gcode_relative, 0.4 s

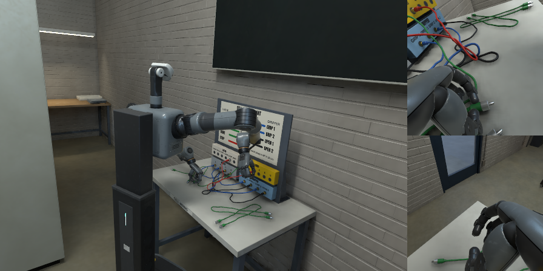R 288 -490 227, 18 -48 -86, -98 -3 -19, 8, tips 17 29 108, 25 64 109, 6 44 75, -13 40 66. L 388 -44 8, -27 -1 -96, -18 98 4, 0, tips 16 -34 107, 25 -56 109, 6 -44 68, -13 -42 60. Base. Camera -934 -930 807, 81 51 -27, 55 -84 6

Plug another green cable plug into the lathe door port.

T1 G91 G1 X0.0 Y0.0 Z0.0 A0.0 B0.0 C0.0 S8.9
T2 G91 G1 X6.5 Y18.2 Z48.1 A0.2 B0.2 C-13.2 S0.0
T2 M100 (thumb) 1.4 -3.6 -2.5
T2 M100 (index) 0.0 3.1 -2.4
T2 M100 (middle) 0.0 0.2 -1.0
T2 M100 (ring) 0.0 0.0 -0.9
